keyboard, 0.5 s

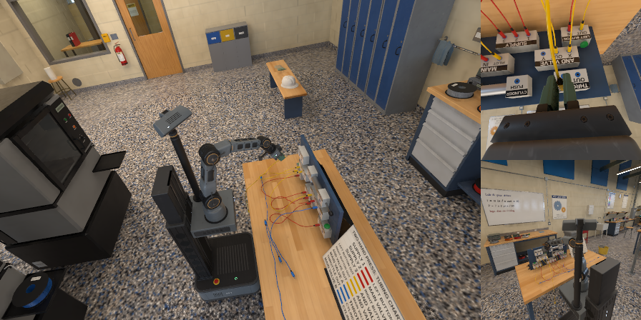R 109 1018 1161, 55 82 13, -22 0 97, 12. Base. Camera 1327, -10 65 75, 99 15 0

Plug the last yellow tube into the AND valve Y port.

> d25 f91 s63 k2 e5 j9 x12
